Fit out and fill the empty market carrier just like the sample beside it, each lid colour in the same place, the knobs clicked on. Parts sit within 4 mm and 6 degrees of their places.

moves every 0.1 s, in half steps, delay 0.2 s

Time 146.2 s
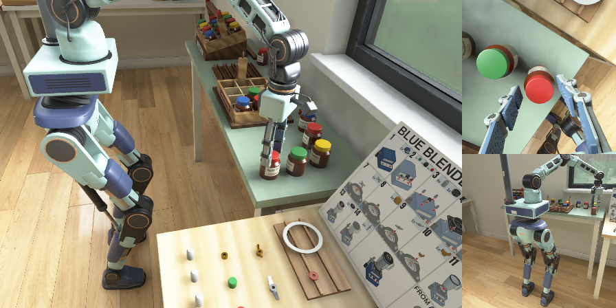C537 R534630422500600499452499412060e476523476

hold
hold
hold
hold
hold
hold
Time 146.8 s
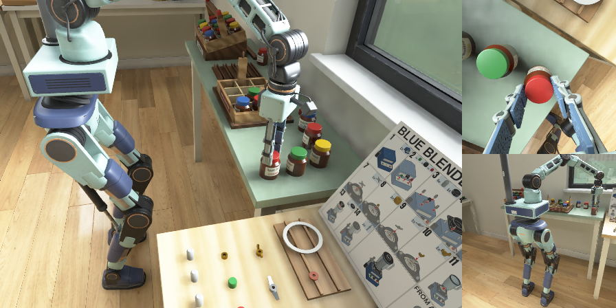C537 R534630422500600499452499412043e476523476

hold
R500490500
R500472500
R497440508498502500500e488470519
R492408525498504500500e477450534
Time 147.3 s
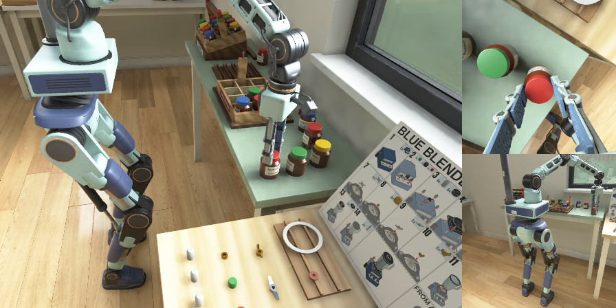C537 R534626422500600499452499413042e475521476

R487398552500508500500e469436549
R478408579500508500500e462430564
R472430601500510502500
R468452616500510502500
R464472622502510502500
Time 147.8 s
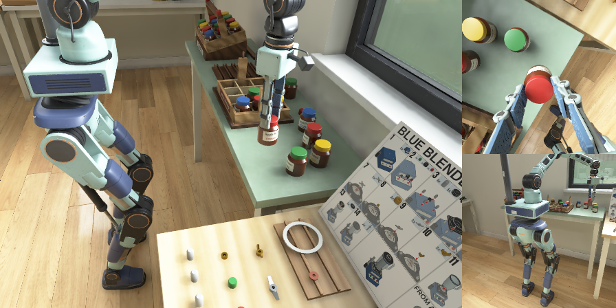C537 R530605437501600498446499416042e466504491

R462486624502512502500
R460494625500512502500e449466574
R461498627500512502500e447472572
R463498626500512502500e446476562
R462498624502512502500e448480558
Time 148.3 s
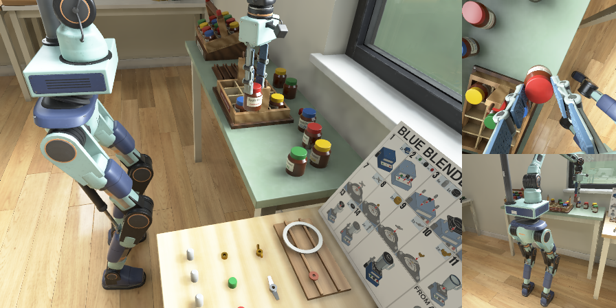C537 R520601471501600498437499422042e450492511

R466498624502512502500e449486553
R471500628502512502500
R479500627500512502500
R487500630500512502500
R503500628500510500500
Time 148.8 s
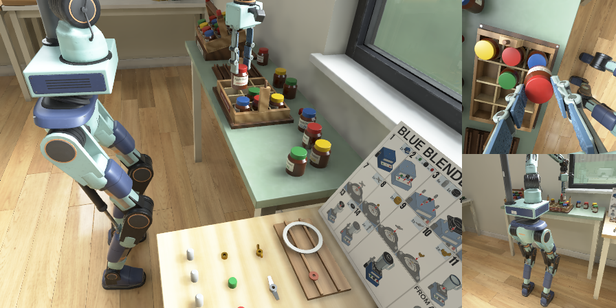C537 R511601505500600499428499430042e437489525

R521500625502510500500
R534508613502508500500e511542551
R538524593502506500500
R533532563502504500500
R519532530
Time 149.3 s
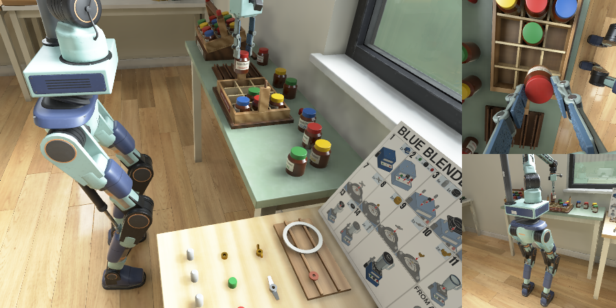C537 R518604539499600498423498437042e437498539

R507522507502502498500
hold
hold
hold
R499516506
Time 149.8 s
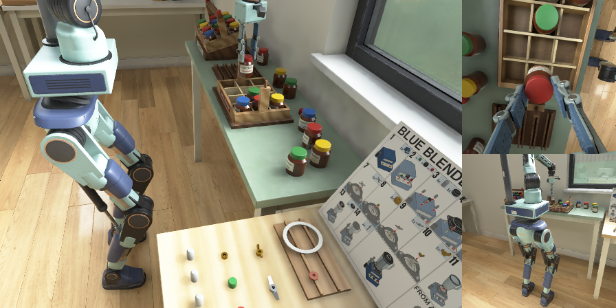C537 R519608541500600499422500438042e439501541

R497534512
R497542510500500498500
R498538504
R498532502
R500528500
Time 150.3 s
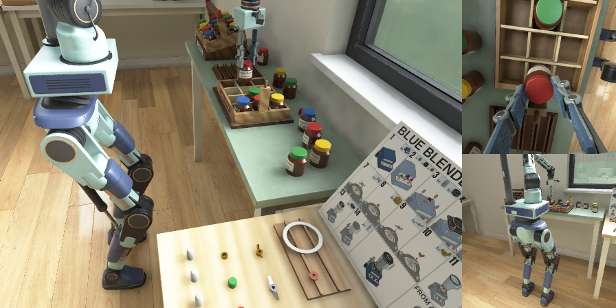C537 R519616543501600499422500438042e441504543

R500532500
R500538498
R500536500
R500526500
R500512500
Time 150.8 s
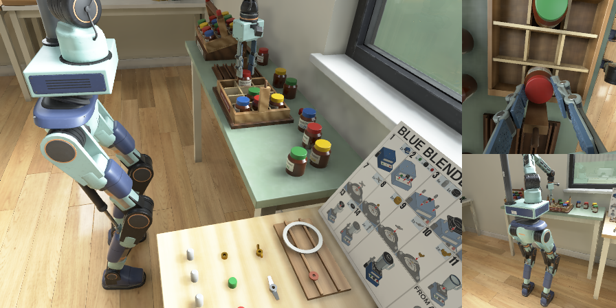C537 R519626543501600499422500438042e444509545

R500504500
hold
hold
R500502500500500500518
hold
hold
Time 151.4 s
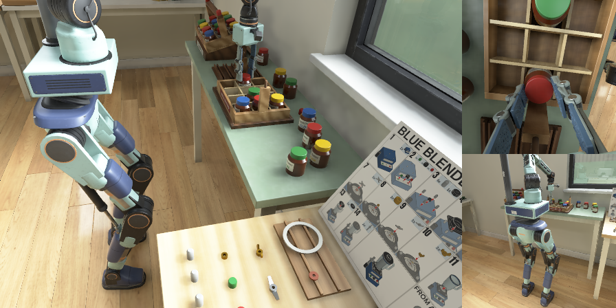C537 R519628543501600499422500438043e445510545

hold
hold
hold
R500490500
R500474500
R501446494e483478496
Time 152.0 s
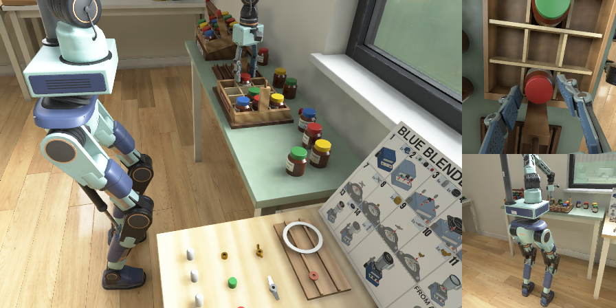C537 R519627543501600499422500438060e444509545

R504418483
R512406463500498500500
R519412432
R527432409500496502500
R531450394
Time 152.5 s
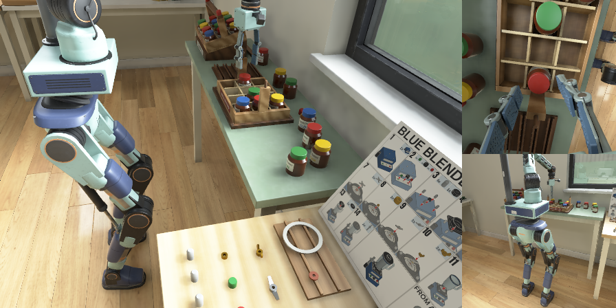C537 R521607534501600499422500437060e441500538

R535470388500496500500e534496456
R536482384498496500500
R534494384
R536498382500496500500
R536500380
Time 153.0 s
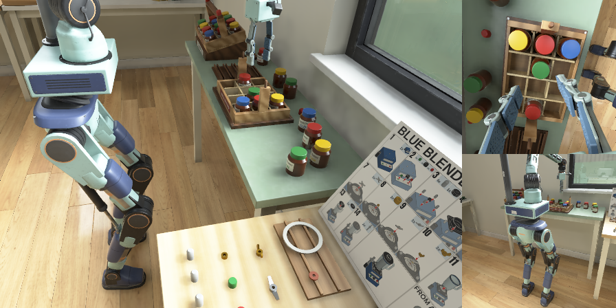C537 R530599504500600499425499434060e450498525

R534500382498496500500
R534500384498496500500e547528445
R534500384500496498500e546532441
R536500380500496498500
R536500380
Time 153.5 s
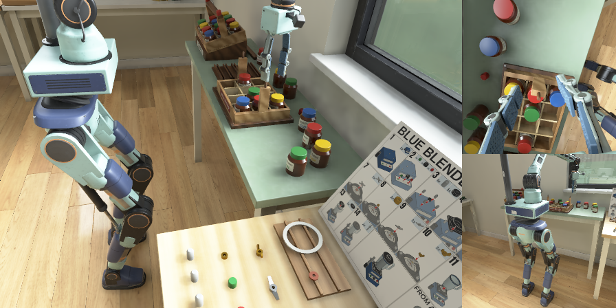C537 R540599472500600499427499431060e463505509

R536504382498498498500
R536510382498496498500
R535526388
R533546390500498498500
R526562415500498498500
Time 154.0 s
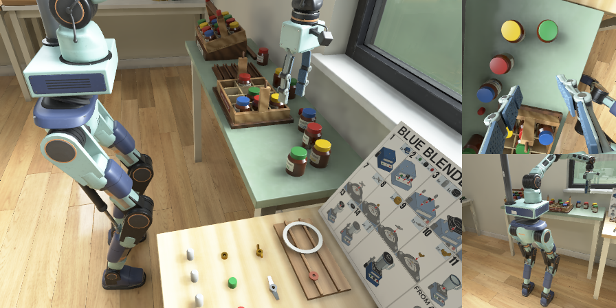C537 R549600444500600498429499429060e475519485

R516570444500498498500
R511564473
R507546489
R504524498
hold
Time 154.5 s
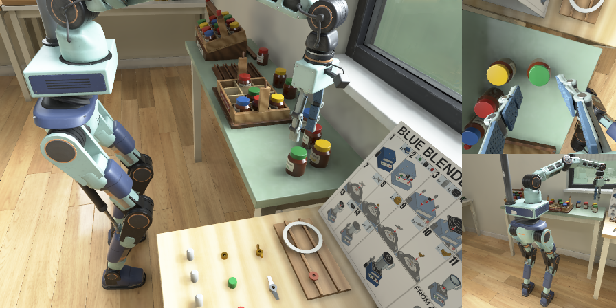C537 R554617427500600499430499428060e479534471

hold
hold
R500500500
R498508500
R498520500
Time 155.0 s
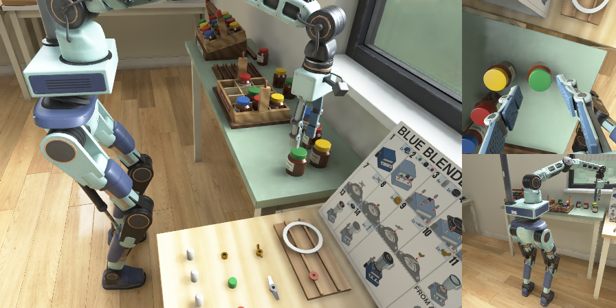C537 R554618427500600499430499428060e479534472

R498532500
R498544500
R500544500e509524507
R500532500e507520505
R500520502
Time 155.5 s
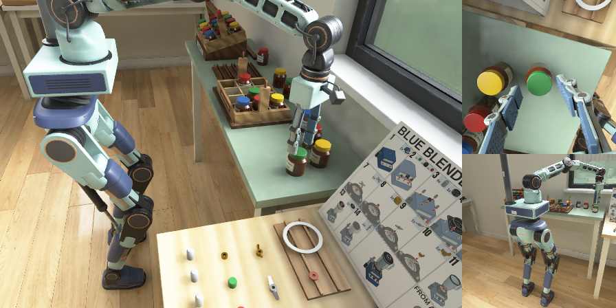C537 R553627427500600499430499428060e480538472

hold
hold
hold
R500500500500500500469
hold
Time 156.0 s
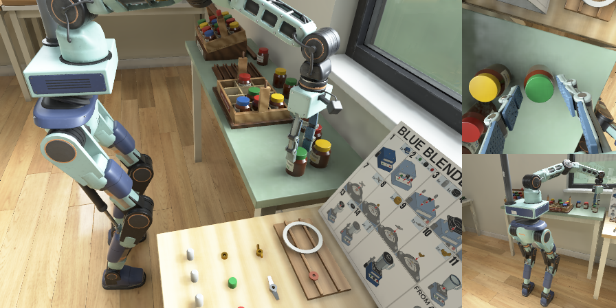C537 R553630427500600499430499428060e481539473

hold
hold
hold
hold
R500490500
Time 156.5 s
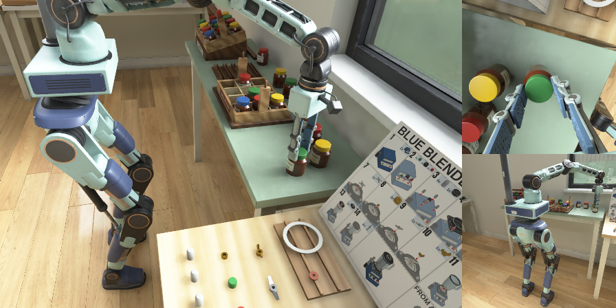C537 R553630427500600499430499428042e481539473

R500472500
R501440510
R501406526
R500394554
R500406582
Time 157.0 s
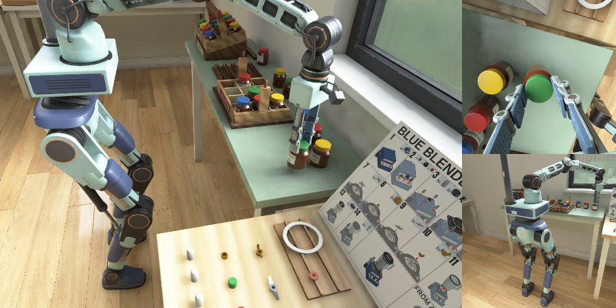C537 R554618429500600499430499428042e479533475

R503432606
R502454622500498502500
R503472630e486472584
R505484630
R507492632
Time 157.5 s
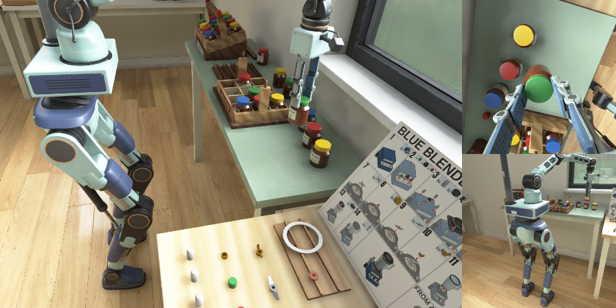C537 R554602457500600498431499428042e475519494

R505498630
R503498630
R501498629
R493498631e480500564
R483500628e475498567
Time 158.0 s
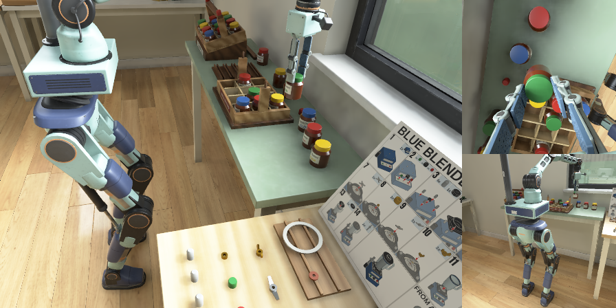C537 R555601493500600498431499428042e470516512

R467500628
R450498620
R438508601
R436522579
R449532551
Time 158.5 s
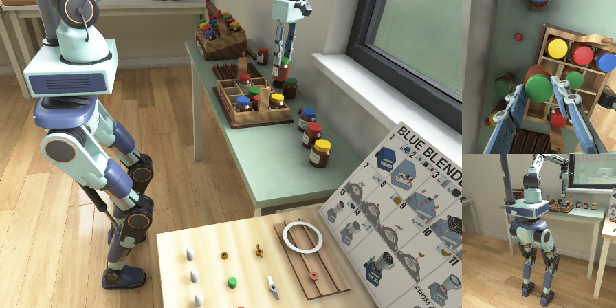C537 R543602527501600498431499428042e459511530

R472530523
R491522507
R498510502
hold
hold
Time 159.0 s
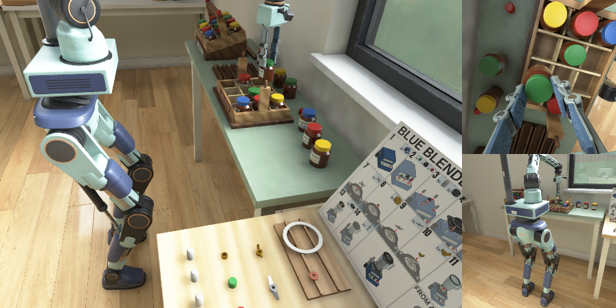C537 R537608532500600499431499428042e454510535

R500514500
R500532502e507518511
R500544502
R500542502
R500534498
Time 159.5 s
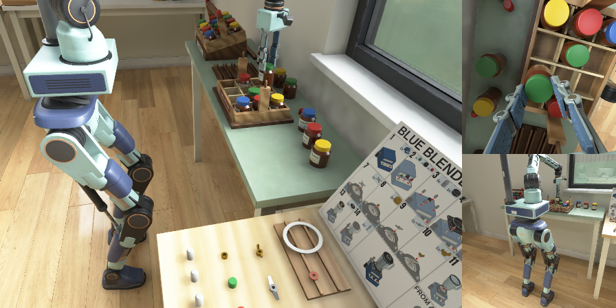C537 R537614533500600499431499428042e455513536

R498528498
R500530500
R500538500
R500536500
R500528500
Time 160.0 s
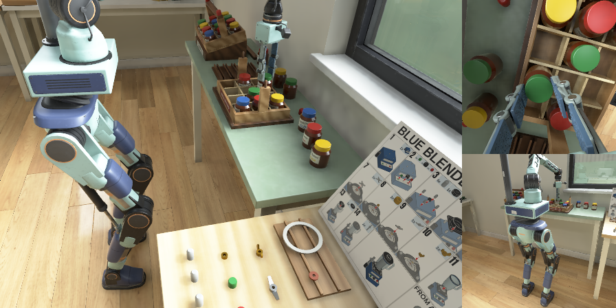C537 R537624532500600499431499428042e458517537

R500514500
hold
hold
R500500500
hold
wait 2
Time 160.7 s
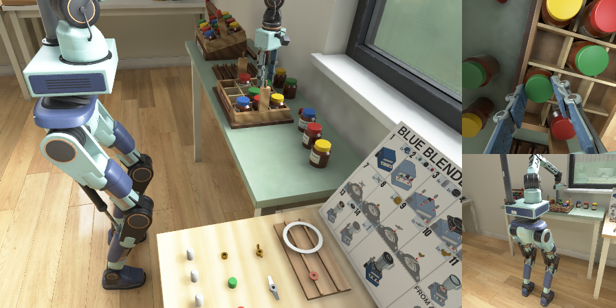C537 R537628533500600499431499428042e458519537

R500498500
hold
hold
hold
R500500500500500500518
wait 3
R500498500
R500486500
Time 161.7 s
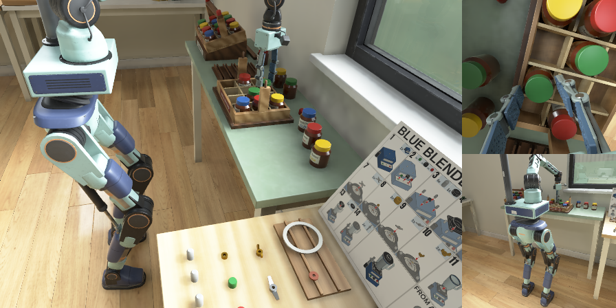C537 R537628533500600499431499428060e458519537

R498472498500496500500
R487460493500484500500
R479456490500472502500
R475470490500474502500
R479490490500484502500
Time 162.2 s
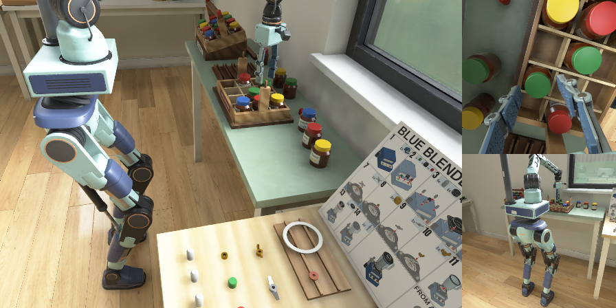C537 R536621532500600499437499423060e455512536

R487500495
R496500498500498500500
hold
hold
B501501500
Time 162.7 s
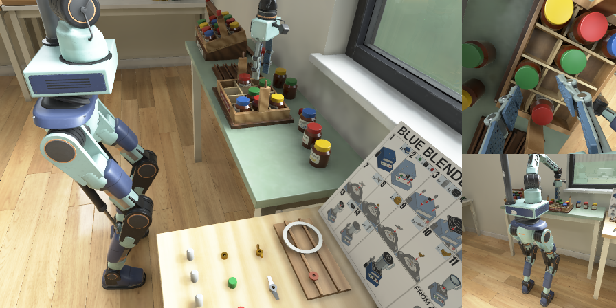C537 R532618530500600499445499416060e453509535

B509505503
B522512507
B535519511
B544525514
B548527516
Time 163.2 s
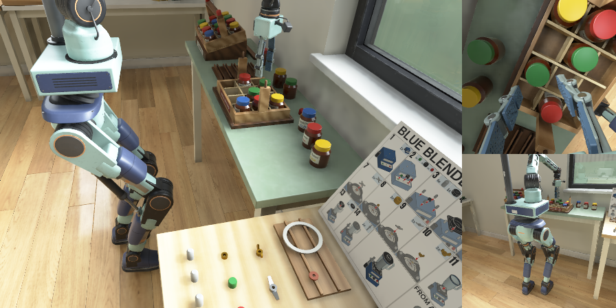C537 R538618539500600499447500415060e460509542

B547526515
B540523513
B531518510
B516509506
hold
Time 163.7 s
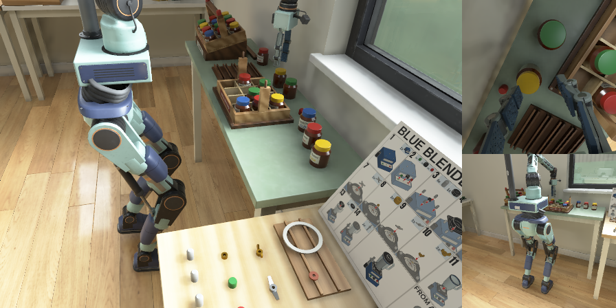C537 R555619565500600499451499413060e477509564

hold
hold
hold
hold
hold
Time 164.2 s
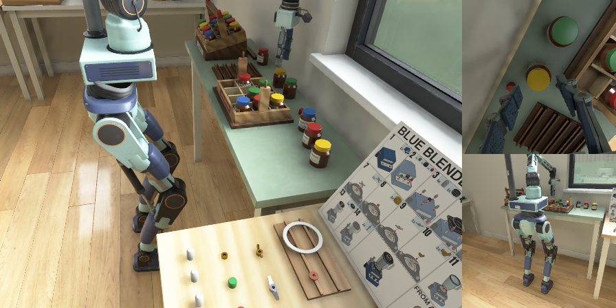C537 R556618565500600499452499412060e477509564

R500512500
R500528502
R500542502
R500548500
R500540500
R500526500500500498500
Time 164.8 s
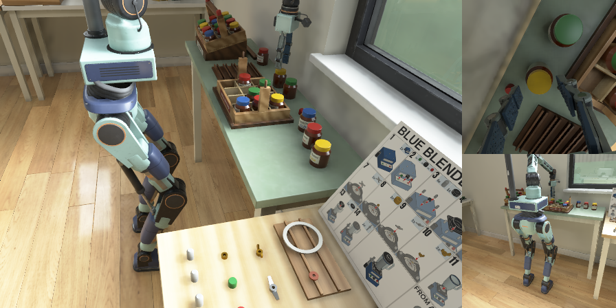C537 R556625566500600499452499412060e480513565

R500512500
R500504500
hold
hold
R500500500500500500469
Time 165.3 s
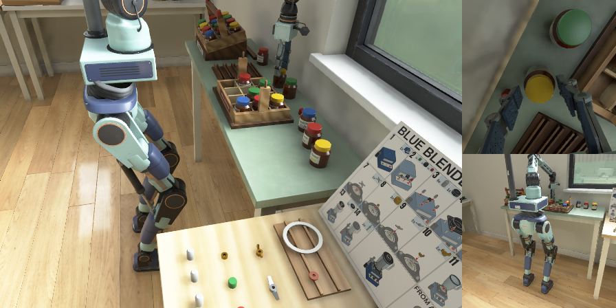C537 R556630566500600499452499412060e480514566

hold
hold
hold
hold
hold
R500492500
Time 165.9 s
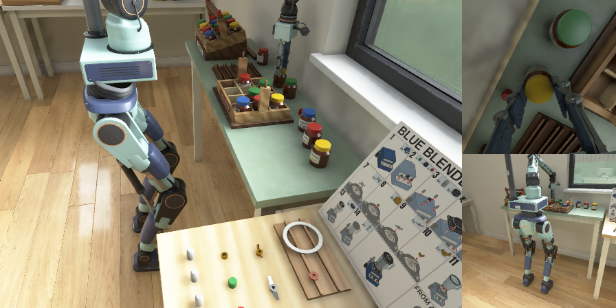C537 R556630566500600499452499412043e480514566

R500476500
R494450498
R484424498
R464410495
R438416486e434432492
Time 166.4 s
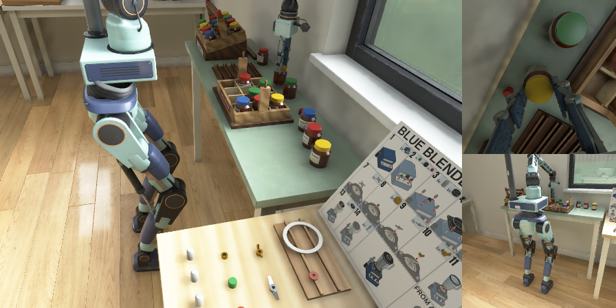C537 R555623566501600499452499412042e476508564

R421434470
R418458446
R436482432
R456498427
R476510443
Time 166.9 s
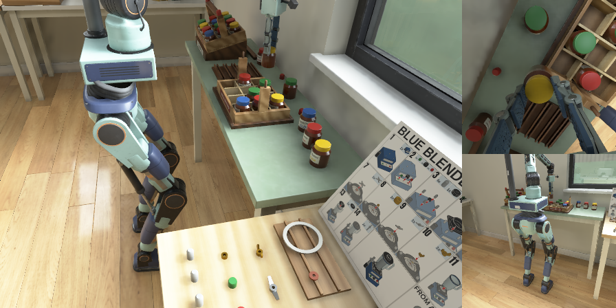C537 R538605557502600499452500412042e460490558

R489518470
R496516490
hold
hold
hold
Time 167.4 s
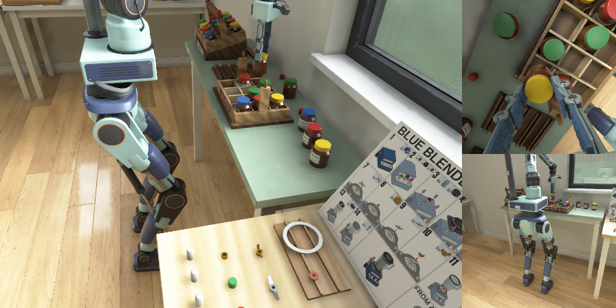C537 R533609547500600499452499412042e461489555

R502516500
R502532500
R500542500
R500538500500500498500
R500532500
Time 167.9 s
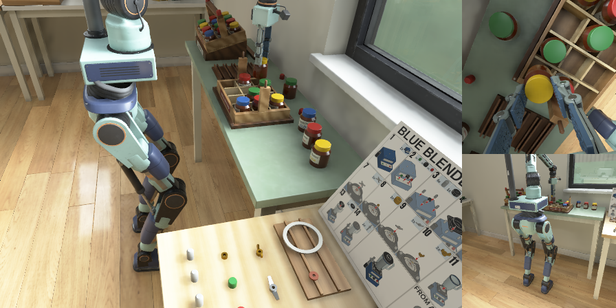C537 R534614547500600499452499413042e463491556

R500528500
R500532500
R500538500
R500534500
R500528500
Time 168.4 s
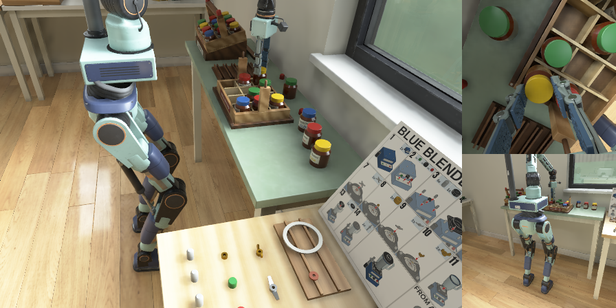C537 R534624547501600499452499412042e468495558

R500514500
hold
hold
R498502500500500500517
hold
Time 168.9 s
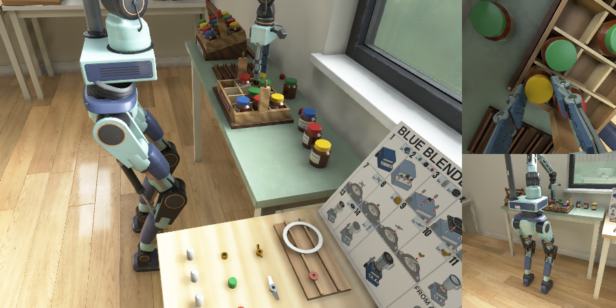C537 R534628547501600499452500412042e470497558

hold
hold
R500500500
hold
R500490500e494500506
R500474500
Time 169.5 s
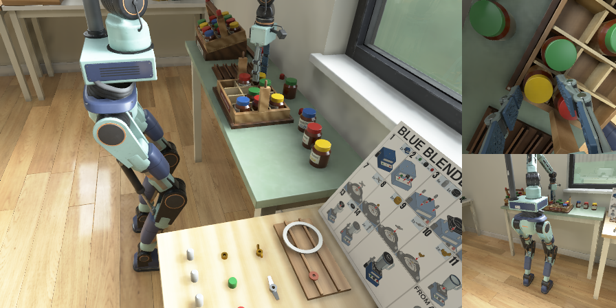C537 R533628547501600499452500412060e470497558

R514456500500492500500
R534446495500480500500
R566454486500464500500
R598474481500450502500
R610492481500448502500
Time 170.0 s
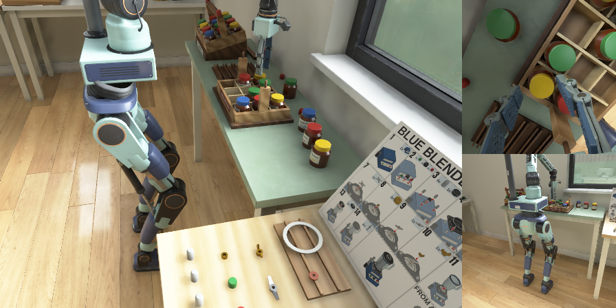C537 R538618546501600499461500408060e470495556

R600500483500454500500
R574504486500466498500
R544512491500482498500
R522512497500492498500
R508506500
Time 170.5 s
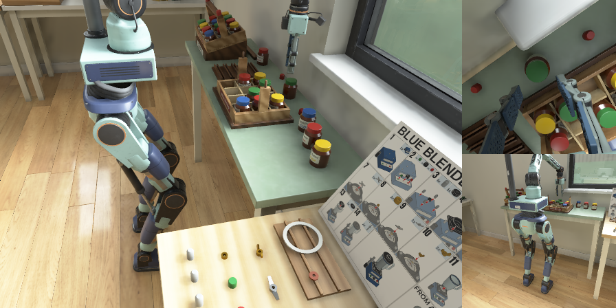C537 R562617542500600499500499400060e486506549

hold
hold
hold
R498514502
R498528502
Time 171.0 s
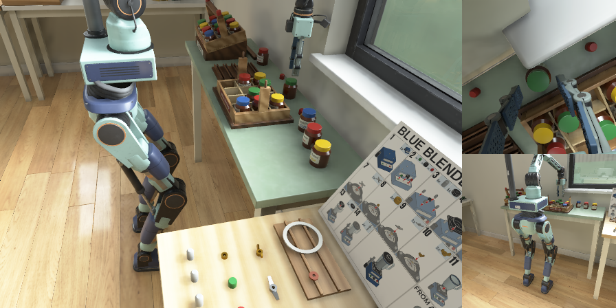C537 R564618542501600499502499400060e486507549

R500542502
R500546502e514524508
R500540502e510520508
R500526500e506512504
Re504506502
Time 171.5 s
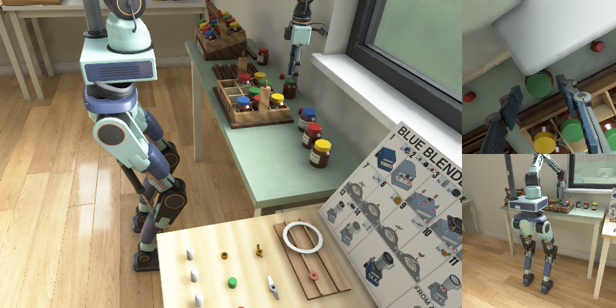C537 R564628542501600499502499400060e489512551

R500504500
hold
R500500500
hold
hold
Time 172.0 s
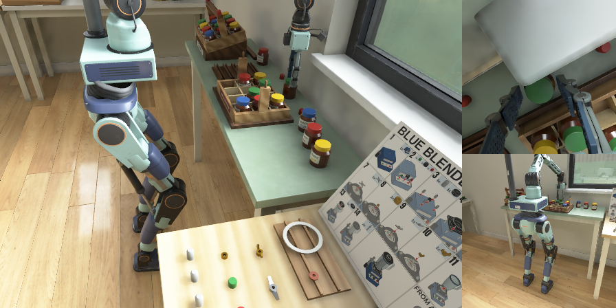C537 R564630542501600499502499400060e489513551

hold
R500498498
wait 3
R500500500502500500470
hold
R500500500500500500500
hold
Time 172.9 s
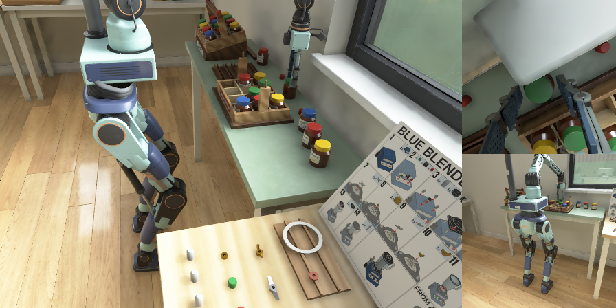C537 R564629542501600500502500400050e489512550

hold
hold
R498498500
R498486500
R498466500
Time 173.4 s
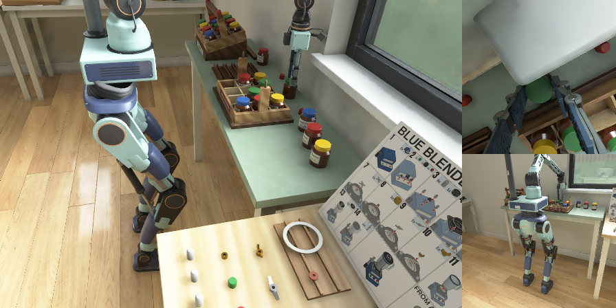C537 R564629542501600499502499400042e489512550

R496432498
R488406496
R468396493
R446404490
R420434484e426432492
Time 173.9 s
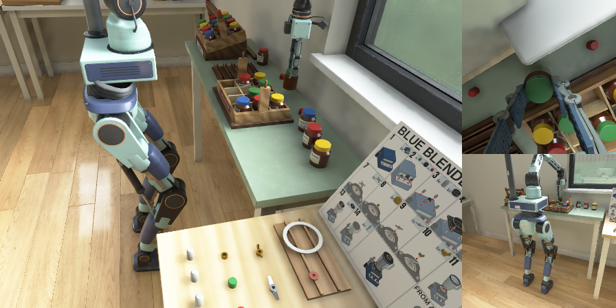C537 R562614541501600499502499400044e481501548

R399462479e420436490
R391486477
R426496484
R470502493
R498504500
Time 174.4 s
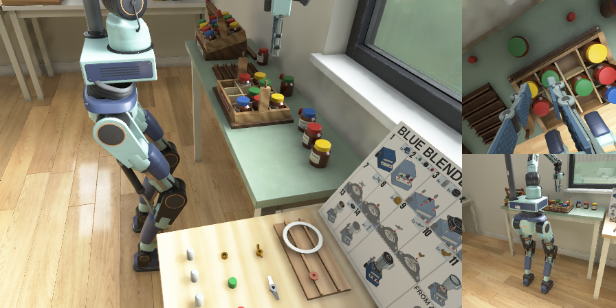C537 R538600536502600500502500400030e461484544

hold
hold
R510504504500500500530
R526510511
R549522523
